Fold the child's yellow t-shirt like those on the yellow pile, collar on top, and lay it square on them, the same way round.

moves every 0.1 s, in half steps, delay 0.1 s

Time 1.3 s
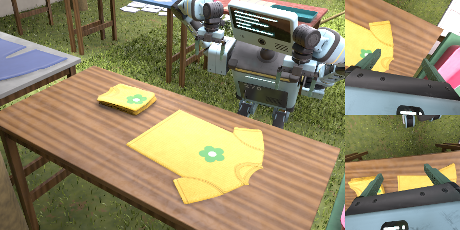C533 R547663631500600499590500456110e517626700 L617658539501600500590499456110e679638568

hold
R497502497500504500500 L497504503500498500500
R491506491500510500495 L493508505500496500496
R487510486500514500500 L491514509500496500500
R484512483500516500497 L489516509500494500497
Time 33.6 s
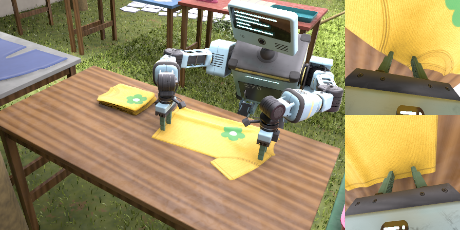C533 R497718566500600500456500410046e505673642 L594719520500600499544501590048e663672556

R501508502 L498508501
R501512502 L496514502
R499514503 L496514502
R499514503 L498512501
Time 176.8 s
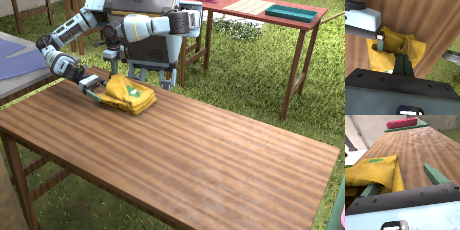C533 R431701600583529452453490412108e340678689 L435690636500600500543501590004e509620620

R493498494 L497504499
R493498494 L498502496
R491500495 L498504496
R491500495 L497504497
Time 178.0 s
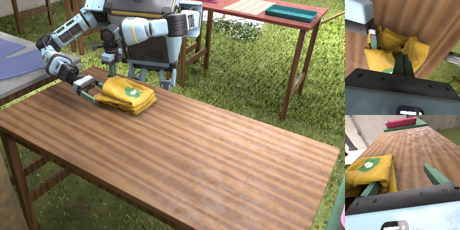C533 R425700597583529453454490412108e340679690 L433694634500600500543500590004e507623620

R486500498 L494508496
R487500499 L496508495
R485500500 L496508495
R485500500 L496508495
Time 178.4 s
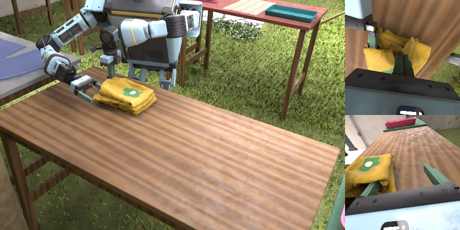C533 R422700597583529453454490412108e339679691 L432696633500600500543500590004e506624620

R485500500 L494508496
R486502502 L496508495
R486502502 L496508495
R487500501 L496508495
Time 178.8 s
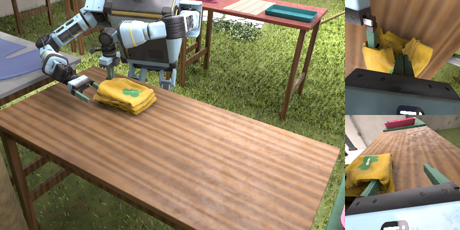C533 R418701597583530453454490412108e338679692 L431697632500600500543500590004e505625620

R488500503 L496506495
R490500502 L497506497
R490500502 L497506497
R490500502e495492502 L497506499
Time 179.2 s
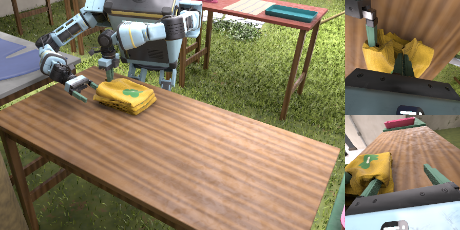C533 R416700598583529453454490412108e338679694 L430699631500600500543500590004e504626620

R493502503 L497504499
R496500502
hold
hold
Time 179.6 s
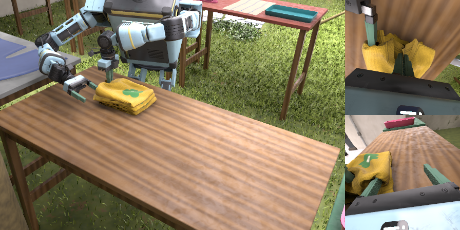C533 R414701598583529453454490412108e337678694 L429700631500600500543500590004e504627620

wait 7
R500502500 L500502500
L500504500
R500502500 L500506500
R500502500 L500508500
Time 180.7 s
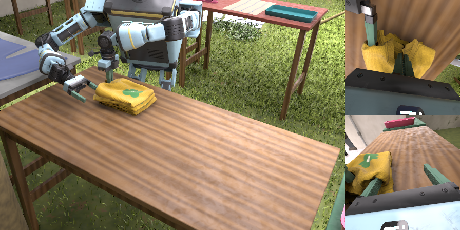C533 R415701598583529453454490412108e337678694 L429700631500600500543500590004e504627620

R501504502 L501510502
R499504503 L501510502499500498500
R498504501 L501512502
R498504501 L501514502
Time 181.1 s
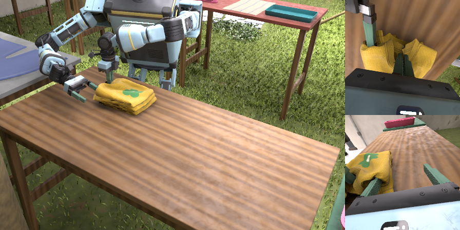C533 R415701598583529453454490412108e337678694 L429702631501600500543500590004e503628620

R499504503 L500514500
R499504503 L500512500
R496502502 L501512502
R496502502 L501510502
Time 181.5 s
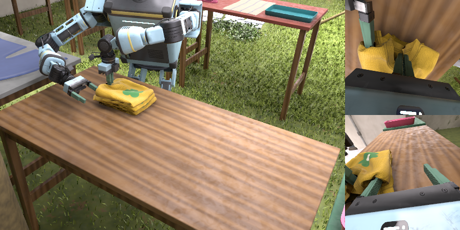C533 R414702599583529453454490412108e337679695 L429705632501600500543500590004e503630620

R496502502 L501510502
R496502502 L500508500
R495500502 L500506500500502500500
R493500503 L500504500
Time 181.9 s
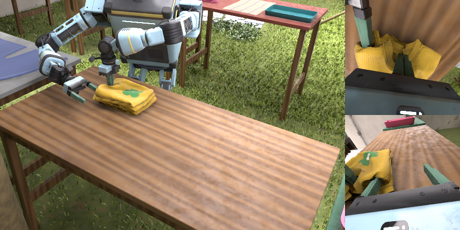C533 R413703599583530453454490412108e337679696 L429707632501600500543500590004e503631620

R491500504
R489500505
R485500506
R484500509
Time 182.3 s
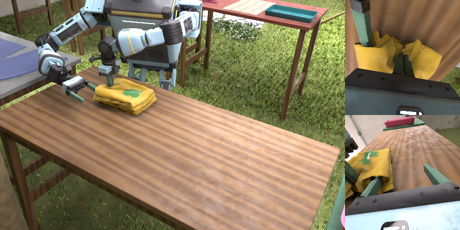C533 R411703600583529453454490412108e336678697 L430707632501600500543500590004e503631620

R483500510
R482498508
R482498508
R482498508
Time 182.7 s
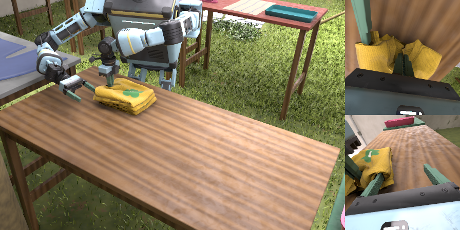C533 R407702602583529453454490412108e334678700 L430707632501600500543500590004e503631620

R482496508
R484494507501500502500
R484492507503500503500
R484490509503500503500
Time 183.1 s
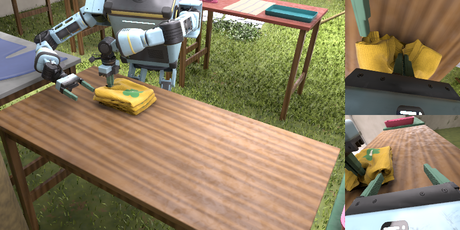C533 R403702604583530453454490412108e333676702 L430707632501600500543500590004e503631620

R486488508502500505500
R485486506503500507500
R487486506503500507500
R487486506502500505500
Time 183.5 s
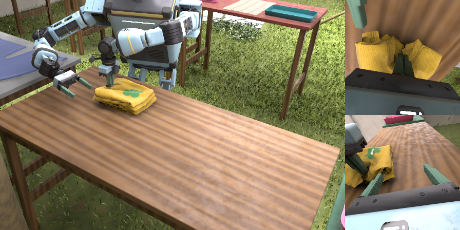C533 R400699605581535454454490412108e330671704 L430707632501600500543500590004e503631620

R490488507504500505500
R489488505504500505500
R489490505502500505500
R493492503502500504500
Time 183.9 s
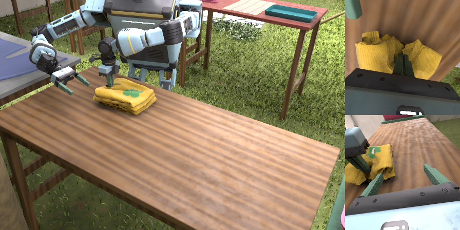C533 R398696607580539454454491412108e329668705 L430707632501600500543500590004e503631620

R496494502
hold
hold
hold
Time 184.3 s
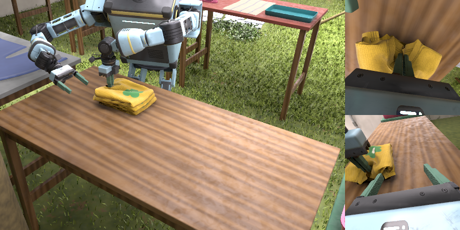C533 R397695607579540455454491412108e328667705 L430707632501600500543500590004e503631620

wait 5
L500502500
L500506500
L500510500
L500510500
L500510500
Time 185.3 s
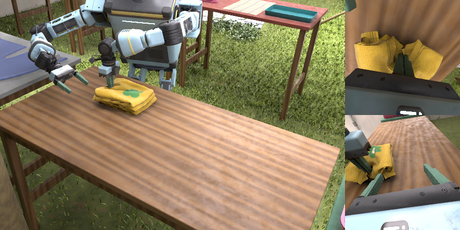C533 R397695607579540455454491412108e328667705 L430709632501600500543500590004e502632620

L500510500
hold
L501502502
L501500502
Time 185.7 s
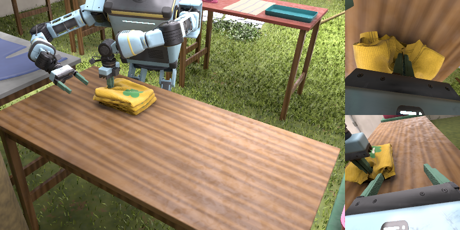C533 R397695607579540455454491412108e328667705 L430710632501600500543500590004e502632620

hold
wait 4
L498502501500500500510
L498502501500500500509
hold
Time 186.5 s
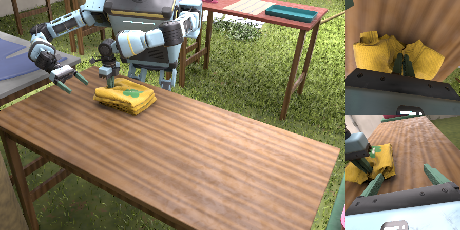C533 R397695607579540455454491412108e328667705 L430710632501600500543500590014e502632620

hold
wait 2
L500500500500500500504
L500502500
hold
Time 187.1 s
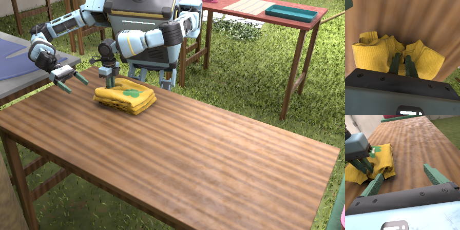C533 R397695607579540455454491412108e328667705 L430710632501600500543500590017e502632620

L500502500
L500502500501500502504
hold
L500502500500500500505
hold
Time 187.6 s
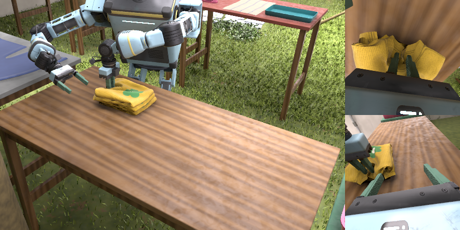C533 R397695607579540455454491412108e328667705 L430710632500600500543500590025e503632620

L499502498500500500504
hold
L500502500500500500504
hold
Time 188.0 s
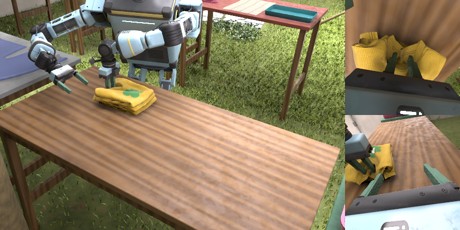C533 R397695607579540455454491412108e328667705 L429710632500600500544500590033e502632620

L500502500500500500504
hold
L500502500500498500505
hold
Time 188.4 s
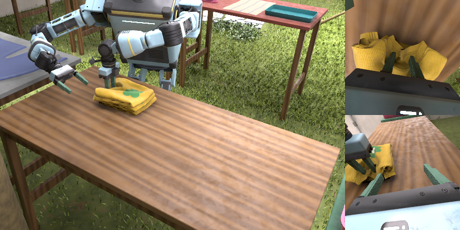C533 R397695607579540455454491412108e328667705 L429710632500600500543500590041e502632620

L500502500500500500504
hold
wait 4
L500500500500500500497
hold
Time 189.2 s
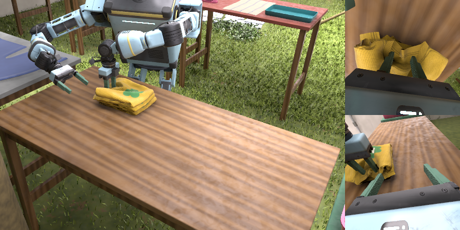C533 R397695607579540455454491412108e328667705 L429710631500600500543500590044e502632620

L500502500
hold
hold
L500500500
L500496500
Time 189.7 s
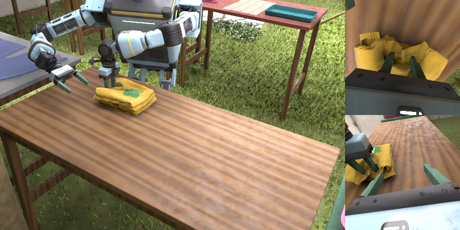C533 R397695607579540455454491412108e328667705 L429710631500600500543500590041e502632620

L500492500
L500488500500500500497
L498484501
L498480501
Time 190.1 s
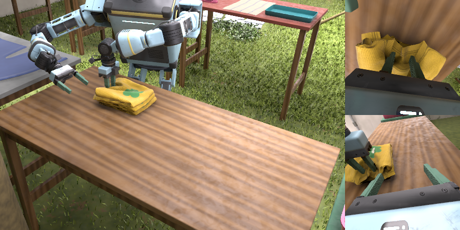C533 R397695607579540455454491412108e328667705 L429707631500600500543500590038e502631620

L497474499
L496464500
L491456500
L491454500500500500511
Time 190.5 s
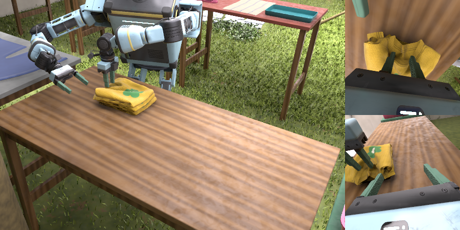C533 R397695607579540455454491412108e328667705 L428700631500600500543500590038e502627621

L489454500
L487458499500500500520
L483460501
L481462502500500500515
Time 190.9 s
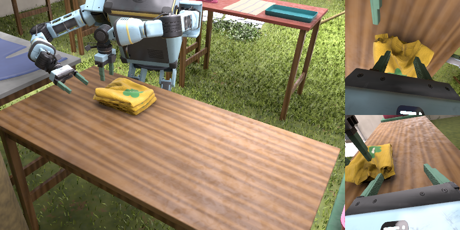C533 R397695607579540455454491412108e328667705 L425691631500600500543500590065e501623622

L478462501
L478466501500500500511
L477468502
L478472501500500500507
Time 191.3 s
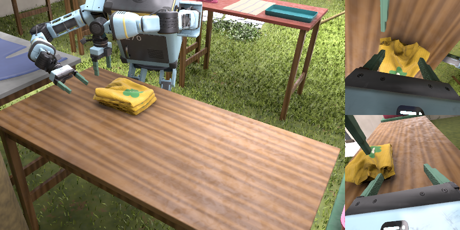C533 R397695607579540455454491412108e328667705 L420683632500600500543500590089e497620624

L481478502
L483482501500500500504
L487484501
L491490500
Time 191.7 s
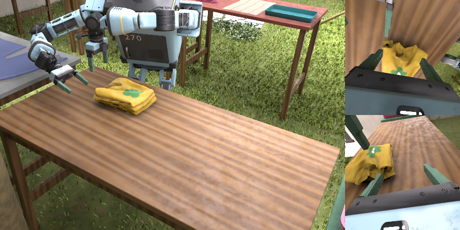C533 R397695607579540455454491412108e328667705 L417679632501600500543500590100e494618626

L496496500
hold
hold
L504502500500506500500
L510504502500512500500
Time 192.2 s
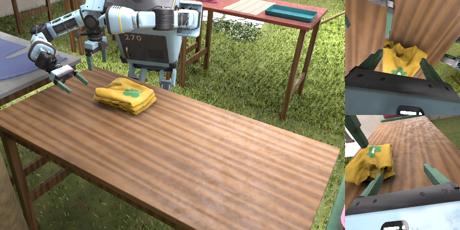C533 R397695607579540455454491412108e328667705 L416678632501600500544500590100e493618626

L512504503501514502500
L512504503501516502500
L514504502500520500500
L517506503499522498497
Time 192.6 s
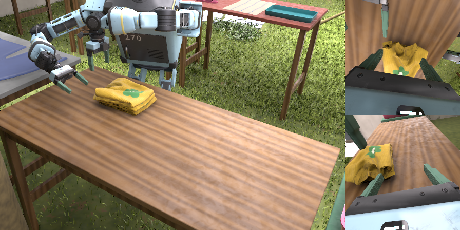C533 R397695607579540455454491412108e328667705 L419679633500600500554500584100e496619625

L519508504500522500500
L519508504500524500500e517496495
L519508504500526500500e519498494
L520508506500528500500
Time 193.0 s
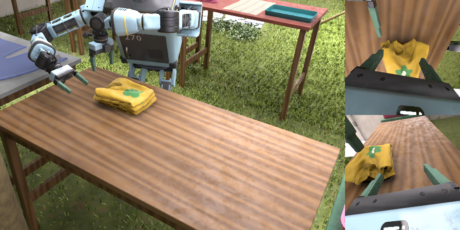C533 R397695607580540455454491412108e328667705 L423681633500600500568500573097e500619623

L520510506500528500500
L522514506500528500500
L522512506500530500500
L522512506500530500497
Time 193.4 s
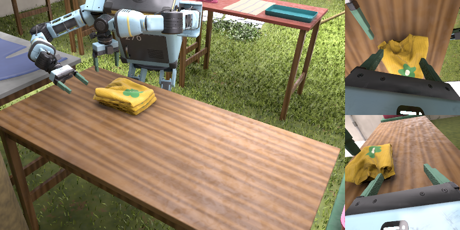C533 R397695607579540455454491412108e328667705 L428683635500600500582500557097e504621621

L523514507500532500500
L522514506500532500500
L522514506502530499500
L522516506501530497500
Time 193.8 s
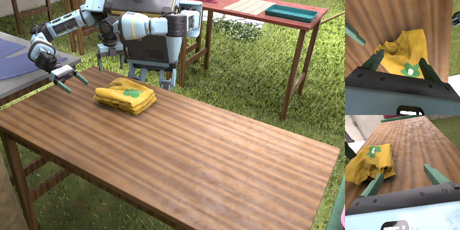C533 R397695607579540455454491412108e328667705 L432686636499600500593501536094e509623620

L523516507499530498500
L521516508500530500497
L520516506500530500497
L518516507500528500500
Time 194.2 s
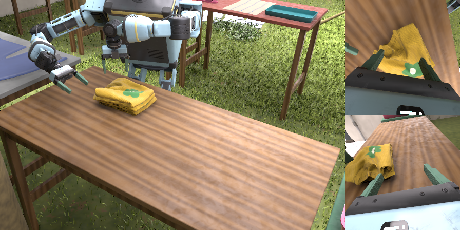C533 R397695607580540455454491412108e328667705 L437689638500600501599500514091e512626618

L518516505500528500500
L518518505500528500500e512506497
L516518506500526500500e510506498
L516518506500524500500e510508498
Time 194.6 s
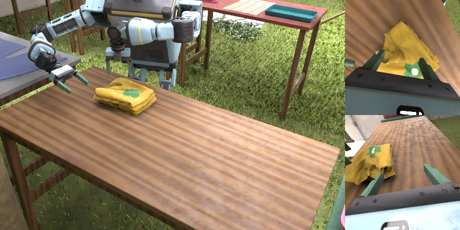C533 R397695607580540455454491412108e328668705 L441693639500600500600500492091e515628617

L515516504500522500500
L513518505500520500500
L511516506500520500500
L511516506500520500500
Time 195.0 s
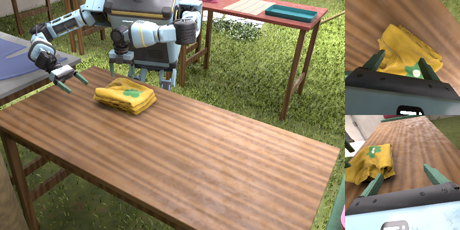C533 R397695607579540455454491412108e328667705 L444697640500600500597500476091e518630617

L511516504500518500500
L511514504500514500500
L508512503500512500500
L505512502500512500500
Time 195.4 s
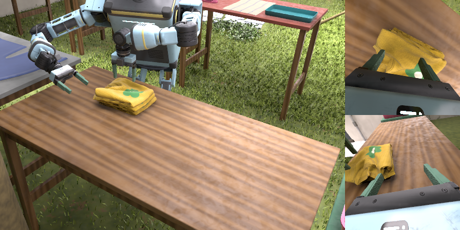C533 R397695607580540455454491412108e328667705 L447700641500600500593500464091e519632617

L505510502500512500500
L505508502500510500500
L503506503
hold
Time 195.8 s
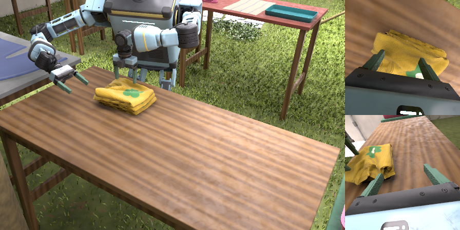C533 R397695607579540455454491412108e328667705 L448702641500600501590501457091e520633616

L500500500
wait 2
L500506500
L500514500
L500518500
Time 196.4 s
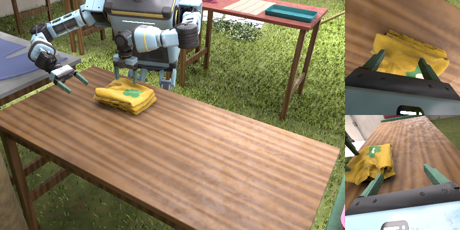C533 R397695607579540455454491412108e328667705 L448703642500600501590501457091e520634616

L500516500
L500516500
L500516500
L500510500
